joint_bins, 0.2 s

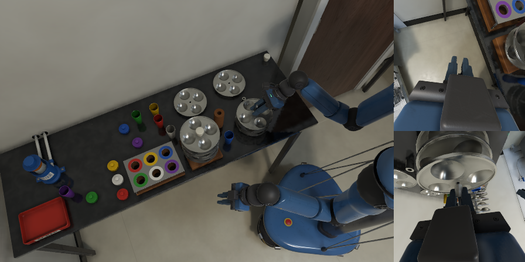R joints -16 7 118 23 -89 152, 521 5 118, 42 54 -73, -79 62 0, 16. L joints 29 -11 136 0 -85 3, 425 404 99, 57 31 -76, 51 -86 4, 14. Torso joints 678. Base. Camera 333 639 1234, 27 -33 -90, -81 -59 -3

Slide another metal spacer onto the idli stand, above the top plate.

128 127 126 128 130 127 92 128 128 128 128 128 128 39 128 128 128 128
